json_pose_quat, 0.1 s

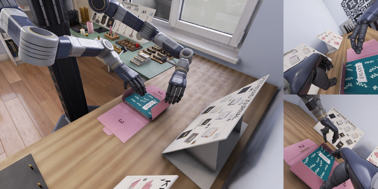R 448 128 833, 22 9 -97, 95 21 23, 96, tips 15 -12 123, 21 106 124, 4 106 125, -13 107 121, -28 105 102. L 604 201 831, 13 -43 -89, -41 79 -45, 31, tips 15 -24 125, 21 -70 125, 4 -70 125, -12 -71 122, -28 -73 109. Base. Camera 899 -300 1324, -52 56 -64, 70 71 5
{"right": {"position": [0.448, 0.128, 0.833], "rotation": [0.059, 0.620, 0.775, 0.104], "gripper": 0.096, "thumb": [0.015, -0.012, 0.123], "index": [0.021, 0.106, 0.124], "middle": [0.004, 0.106, 0.125], "ring": [-0.013, 0.107, 0.121], "little": [-0.028, 0.105, 0.102]}, "left": {"position": [0.604, 0.201, 0.831], "rotation": [0.016, -0.221, 0.947, -0.233], "gripper": 0.031, "thumb": [0.015, -0.024, 0.125], "index": [0.021, -0.070, 0.125], "middle": [0.004, -0.070, 0.125], "ring": [-0.012, -0.071, 0.122], "little": [-0.028, -0.073, 0.109]}, "base": [0.000, 0.000, 0.000]}

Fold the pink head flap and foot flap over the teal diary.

{"right": {"position": [0.450, 0.128, 0.832], "thumb": [0.015, -0.012, 0.124]}, "left": {"position": [0.602, 0.201, 0.829], "gripper": 0.032, "little": [-0.028, -0.072, 0.110]}}
